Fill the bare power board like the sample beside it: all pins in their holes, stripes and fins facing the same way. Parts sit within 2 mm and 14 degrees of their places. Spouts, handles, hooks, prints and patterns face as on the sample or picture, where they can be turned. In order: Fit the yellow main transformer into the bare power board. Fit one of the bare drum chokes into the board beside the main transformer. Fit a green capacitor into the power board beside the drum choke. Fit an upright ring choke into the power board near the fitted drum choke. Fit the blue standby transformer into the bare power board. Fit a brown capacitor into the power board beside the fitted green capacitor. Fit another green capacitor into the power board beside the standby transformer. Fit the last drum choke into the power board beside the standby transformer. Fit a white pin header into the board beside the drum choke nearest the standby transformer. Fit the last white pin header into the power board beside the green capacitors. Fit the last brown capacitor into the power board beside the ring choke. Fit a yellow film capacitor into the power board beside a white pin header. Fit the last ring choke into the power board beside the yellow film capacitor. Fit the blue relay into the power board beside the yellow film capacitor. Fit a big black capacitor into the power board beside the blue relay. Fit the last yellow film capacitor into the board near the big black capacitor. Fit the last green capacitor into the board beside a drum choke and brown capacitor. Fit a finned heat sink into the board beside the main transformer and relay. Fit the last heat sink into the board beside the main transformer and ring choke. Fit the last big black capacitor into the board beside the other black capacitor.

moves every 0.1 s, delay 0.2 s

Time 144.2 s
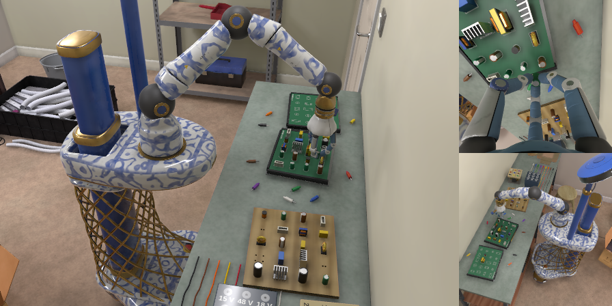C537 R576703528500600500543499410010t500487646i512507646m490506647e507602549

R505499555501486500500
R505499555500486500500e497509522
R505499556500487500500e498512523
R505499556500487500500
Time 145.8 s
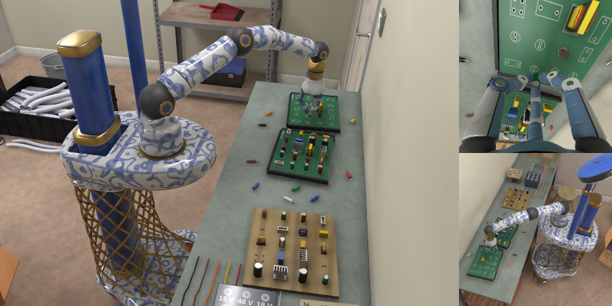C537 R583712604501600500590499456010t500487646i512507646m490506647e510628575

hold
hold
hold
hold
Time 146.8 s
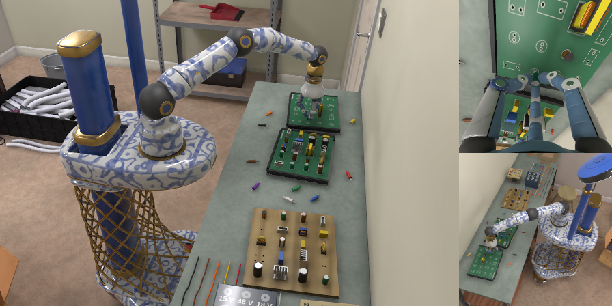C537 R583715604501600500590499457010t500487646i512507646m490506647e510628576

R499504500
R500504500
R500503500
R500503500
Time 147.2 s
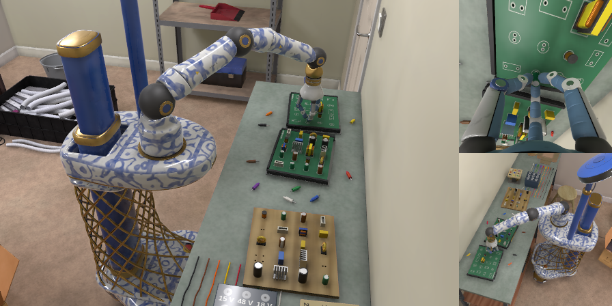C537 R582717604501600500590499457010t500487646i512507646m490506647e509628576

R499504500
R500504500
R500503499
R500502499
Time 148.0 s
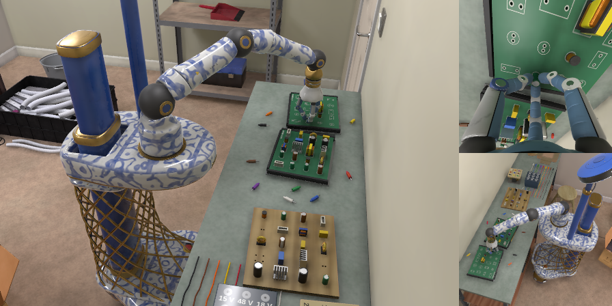C537 R582719604501600500590499457010t500487646i513507646m490506646e510629576

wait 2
Rt500506497i492496496m508495495
Rt500503499i496498499m504498498
Rt500499500i501500500m500500501
Ri501500500m499500500
Rt500498500i501501500m499501500
Rt500498500i502501500m498501500
Rt500497500i502501500m498502500
Rm497502500
Rm497502499
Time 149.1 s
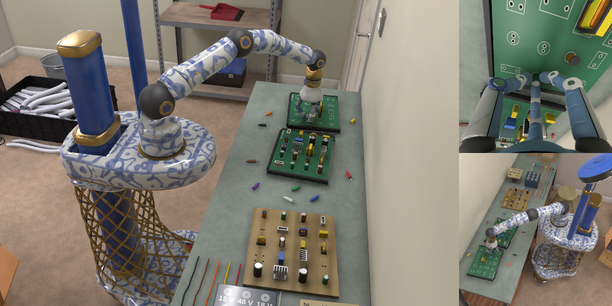C537 R582719604501600500590499457015t500485646i515508646m488507647e510629576

Rt500499500
hold
Rm499500500
hold
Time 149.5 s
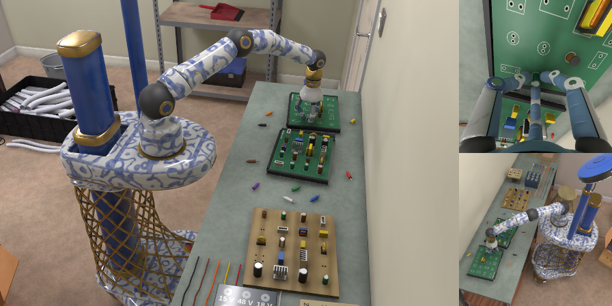C537 R582719604501600500590499457020t500482646i516509646m484509646e510629576

hold
R500496499
R500491499
R499484500
R499479498
R499477485t500503498i495498498m504498498
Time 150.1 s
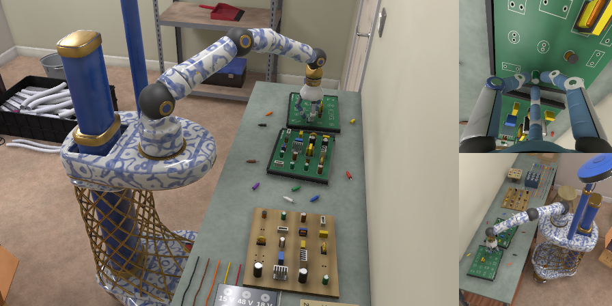C537 R582717604501600500590499457021t500482646i516509646m484509646e509628576

R498479470500501500500t500501500i499500500m501500500
R497485457500502501500t500502499i497498499m503498499
R496491450500502501500t500505498i494497497m505497497
R496495447500502500500t500499501i502501501m499500501
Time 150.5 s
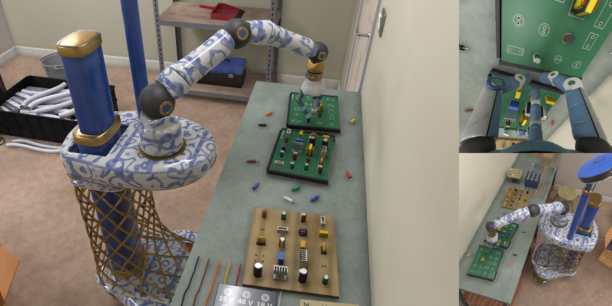C537 R581708596502600500590498456017t500483646i514508646m486509646e507620573

R495496446500502500500
R495498445500502501500
R496499445500502501500i502501501m498501501
R496500446499502501500e501489481
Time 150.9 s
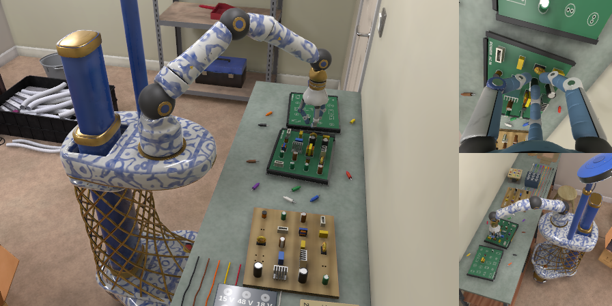C537 R579706574501600501589499454017t500483646i514508646m486508646e506609565

R496499447499502500500e501491482
R496499447500502500500e502492480
R496499446500502500500
R496500446
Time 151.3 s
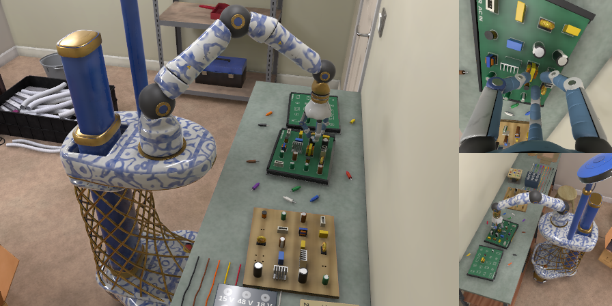C537 R578706551501600500587499451019t500483647i515509647m485509646e506604556

R496500447499502501500
R496500446
R496499446500502500500
R495499446500502500500
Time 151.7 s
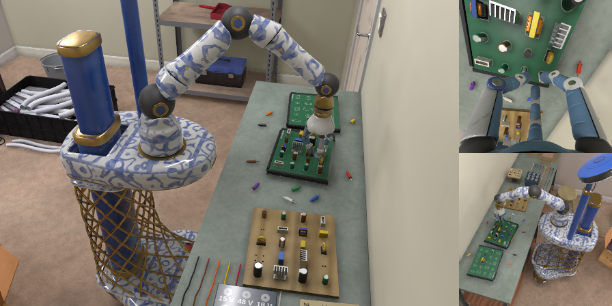C537 R576706528500600500586500449019t500483647i515509647m485509647e508601546

R496499446500502500500
R496500447500502500500
R496500446500502500500
R495500446499502500500
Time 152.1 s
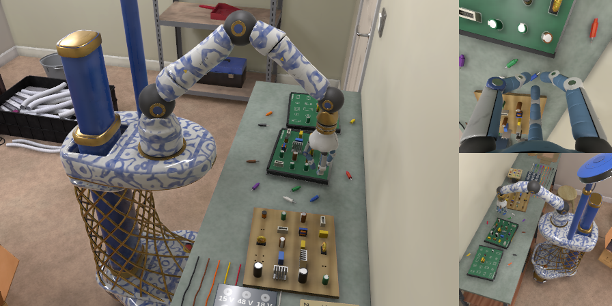C537 R574706506500600500585500447019t500483647i515509647m485509647e510601534

R496499446499502500500
R496499447500502500500e507510475
R496500446500502500500
R496501446500502500500
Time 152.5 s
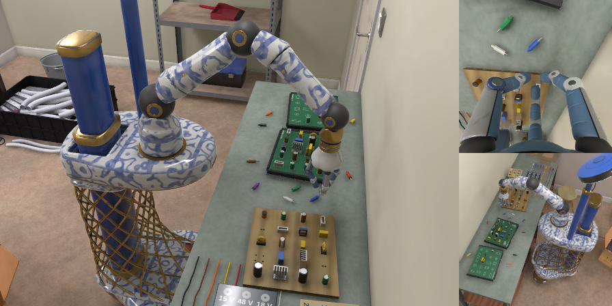C537 R573706483500600500583500444019t500483647i515509647m485509647e512603523

R496501446500502500500
R496502446499502500500
R496504448499502500500
R496506454
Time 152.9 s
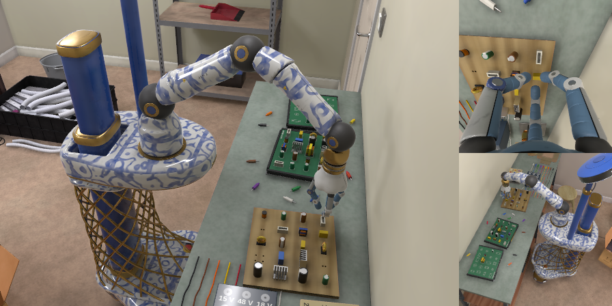C537 R571706460500600501581501442019t500483647i515509647m485509647e514609510

R497508462500502500500
R498510475
R499512485499502499500
R500510493499502499500
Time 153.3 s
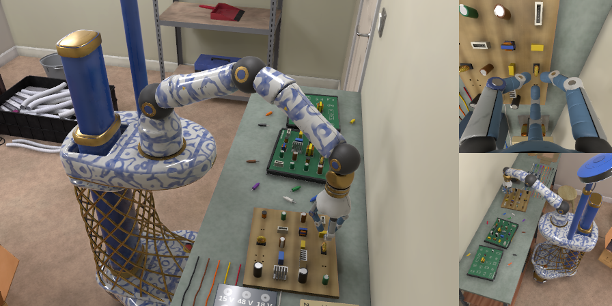C537 R569709442499600501580501440019t500483647i515509647m485509647e515618497

R500507498499502500500
R500504500
R500502500500501500500
hold
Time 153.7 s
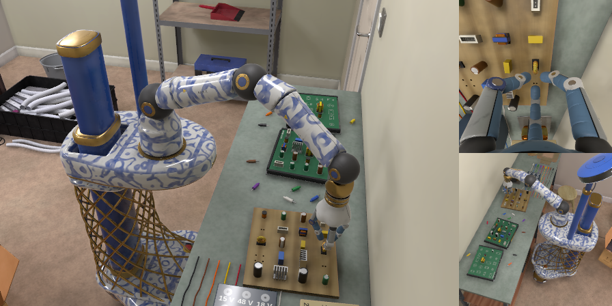C537 R569713440499600500578500438019t500483647i515509647m485509647e516622494

hold
hold
R500503501
R500507502
R500510502
